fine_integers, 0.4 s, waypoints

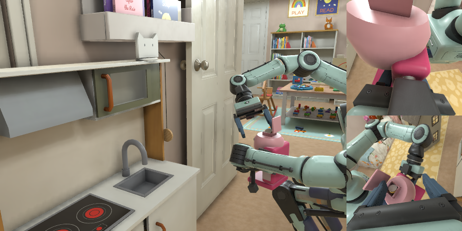R 214 300 177, -65 44 -62, 71 63 -31, 94. L 151 283 44, -6 -89 -45, -100 7 1, 50. Camera -236 1169 464, 69 -68 -24, -71 -71 -2
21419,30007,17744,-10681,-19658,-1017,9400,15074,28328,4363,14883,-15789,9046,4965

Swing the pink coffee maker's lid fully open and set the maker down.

21908,30303,18003,-10713,-19681,-1098,9400,15017,28301,4422,14838,-15956,9098,3921
